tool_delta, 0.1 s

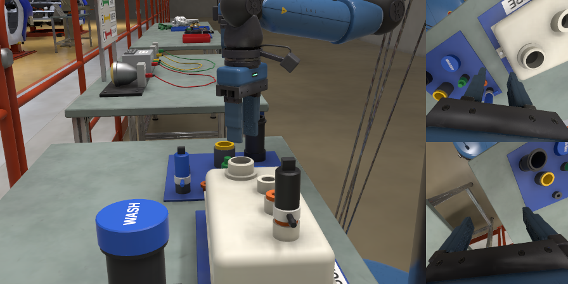R 46 146 1240, 0 100 0, -23 0 -97, 94. L 50 243 807, 0 100 -1, -60 0 -80, 42. Base. Camera 400, -1 31 95, 100 2 0

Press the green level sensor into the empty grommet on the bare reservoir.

R500500500 L464465516500499484500 B500500500
